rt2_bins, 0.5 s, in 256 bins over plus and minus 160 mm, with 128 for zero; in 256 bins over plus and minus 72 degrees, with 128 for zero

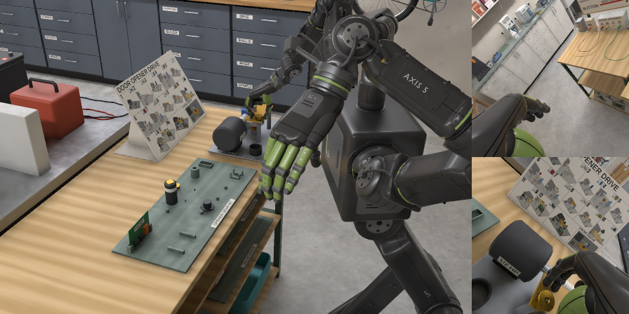R 235 -585 123, 3 -1 -100, 94 -35 3, 33, tips 15 23 124, 23 71 126, 6 71 125, -10 41 66, -22 39 59. L 272 416 507, 0 1 -100, -77 -64 0, 96, tips 15 12 123, 21 -106 124, 4 -106 125, -13 -107 122, -28 -104 102. Base. Camera 385 1085 939, -3 -86 -51, -100 5 -1

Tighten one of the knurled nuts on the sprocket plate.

0 127 128 128 128 128 141 167 128 128 128 128 128 128 128 128 128 128 128 128 128 128 128 127 128 128 128 128 128 0 128 128 128 128 128 128 128 128 128 128 128 128 128 128 128 128 128 128
